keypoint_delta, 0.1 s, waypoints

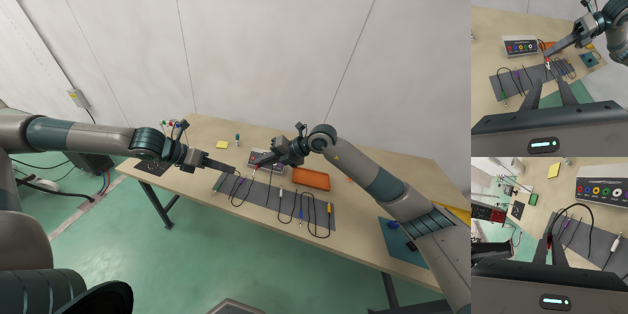R 95 446 473, -61 71 35, 75 66 -3, 12. L -29 398 391, 75 61 25, 60 -48 -64, 40. Camera 662, 0 66 75, 100 0 0

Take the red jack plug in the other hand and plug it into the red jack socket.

R491499505511510501495493507 L501500501499500499499501499
